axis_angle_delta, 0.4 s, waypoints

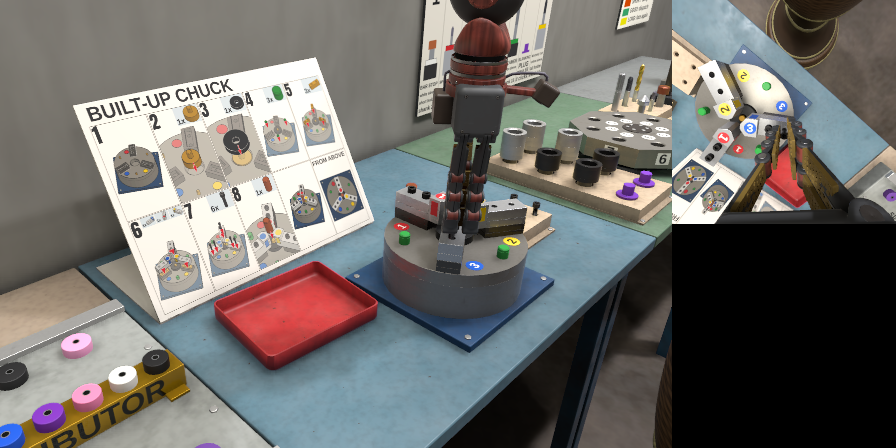R 392 286 162, 0 0 -100, -81 58 0, 10. Camera -93 780 507, 75 -47 -47, -53 -85 1

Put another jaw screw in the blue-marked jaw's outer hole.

position: -0.1 -0.1 -1.1; rotation: 0.41 0.75 -0.53 0.3; gripper: 0.0
